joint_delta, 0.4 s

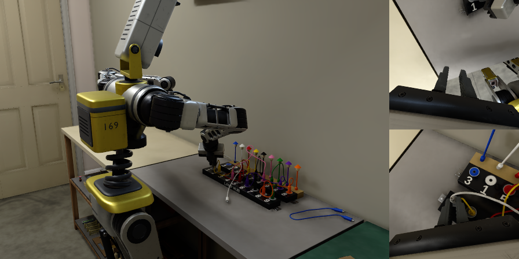R joints 77 -6 -113 68 56 -39 51, 492 161 58, 40 41 -82, 72 -70 0, 10. L joints 98 76 -99 128 91 -88 17, 335 296 216, 0 0 -100, -56 -83 0, 25. Torso joints 473. Base. Camera -415 -1078 643, 53 81 -27, 84 -55 -1

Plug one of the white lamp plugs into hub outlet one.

R486492496481501505492490 L500500500499500500499500
